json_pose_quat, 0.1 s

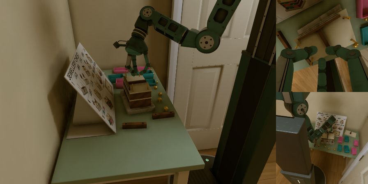R 414 -177 972, -1 -1 -100, -84 -54 1, 22, tips 0 -20 151, 16 9 150, -17 10 150. Base. Camera 592 627 1331, -19 -85 -49, -97 23 -1
{"arm": {"position": [0.414, -0.177, 0.972], "rotation": [0.006, 0.876, -0.482, 0.000], "gripper": 0.022, "thumb": [0.000, -0.020, 0.151], "index": [0.016, 0.009, 0.150], "middle": [-0.017, 0.010, 0.150]}, "base": [0.000, 0.000, 0.000]}

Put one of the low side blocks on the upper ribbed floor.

{"arm": {"position": [0.430, -0.141, 0.993], "rotation": [0.008, 0.908, -0.419, -0.004], "gripper": 0.040, "thumb": [0.000, -0.029, 0.152], "index": [0.025, 0.014, 0.152], "middle": [-0.025, 0.014, 0.152]}, "base": [0.000, 0.000, -0.001]}
